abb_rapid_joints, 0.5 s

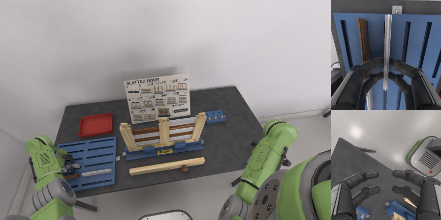R joints 46 -32 64 76 124 134 -42, 300 -462 919, -5 -11 -99, -58 82 -6, 25, tips 18 -20 131, 18 20 131, -18 20 130, -18 -20 131. L joints 35 9 38 32 151 94 -63, 465 470 777, 0 1 -100, 100 0 0, 4, tips 18 11 146, 18 -9 146, -18 -10 146, -18 10 146. Torso joints 789. Base. Head -9 52. Camera 107 -11 1630, 61 -9 -78, -15 -99 0
T_ROB_R: MoveAbsJ [45.8,-31.9,63.9,76.0,123.9,133.6,-42.1], vmax, fine, tool0;
T_ROB_R: g_MoveTo 24.7;
T_ROB_R: Set_thumb [18.4,-20.3,130.7];
T_ROB_R: Set_index [18.4,20.4,130.6];
T_ROB_R: Set_middle [-18.4,20.0,130.5];
T_ROB_R: Set_ring [-18.4,-20.1,130.5];
T_ROB_L: MoveAbsJ [35.1,9.5,37.6,32.2,151.4,94.1,-63.1], vmax, fine, tool0;
T_ROB_L: g_MoveTo 4.2;
T_ROB_L: Set_thumb [18.4,10.9,146.0];
T_ROB_L: Set_index [18.4,-9.3,146.3];
T_ROB_L: Set_middle [-18.4,-9.7,146.2];
T_ROB_L: Set_ring [-18.4,10.4,146.4];
Set_torso [789.4];
Set_base [0.0,0.0,0.0];
Set_head [-8.6,51.6];

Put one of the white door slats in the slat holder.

T_ROB_R: g_MoveTo 24.6;
T_ROB_R: Set_thumb [18.4,-20.5,130.2];
T_ROB_R: Set_index [18.4,20.3,130.6];
T_ROB_R: Set_middle [-18.4,19.3,130.5];
T_ROB_R: Set_ring [-18.4,-20.3,130.6];
T_ROB_L: MoveAbsJ [34.7,11.4,34.7,31.0,151.9,91.9,-60.6], vmax, fine, tool0;
T_ROB_L: g_MoveTo 0.0;
T_ROB_L: Set_thumb [18.4,-4.1,138.0];
T_ROB_L: Set_index [18.4,13.4,134.6];
T_ROB_L: Set_middle [-18.4,11.3,135.2];
T_ROB_L: Set_ring [-18.4,-12.4,134.4];
Set_base [-0.1,-0.2,0.0];
